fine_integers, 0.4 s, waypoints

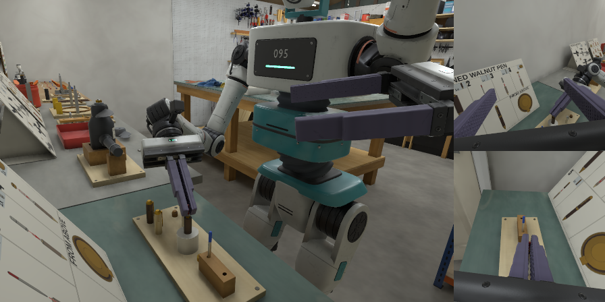R 470 98 107, 18 82 -55, 97 -22 0, 5. L 419 300 329, 67 -72 -18, -71 -69 14, 128. Base. Camera 702 522 385, -57 -76 -32, -80 59 4
46970,9768,10734,-18304,-14555,-9841,456,41946,30034,32919,19202,-6767,15078,12800,0,0,0

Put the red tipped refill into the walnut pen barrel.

46969,9769,10832,-18310,-14554,-9845,2556,41965,30046,32896,19201,-6763,15078,12800,-16,0,-1
